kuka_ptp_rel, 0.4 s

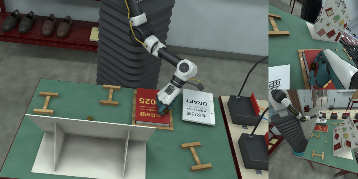R joints 23 -1 63 -37 -90 96, 481 -330 24, 0 0 -100, -7 -100 0, 16, tips 17 25 106, 17 69 108, 6 43 70, -10 40 61, -22 41 55. Torso joints 430. Base. Camera 942 -1207 991, -45 60 -66, 74 67 11

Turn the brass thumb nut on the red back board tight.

PTP_REL {A1 -11.25, A2 4.03, A3 16.92, A4 11.15, A5 18.08, A6 -37.57}
GRIP(16.0)
SET_middle({middle_x 0.0, middle_y 1.1, middle_z 1.2})
SET_ring({ring_x 0.1, ring_y -0.1, ring_z 2.2})
SET_little({little_x 1.0, little_y -1.4, little_z 3.4})
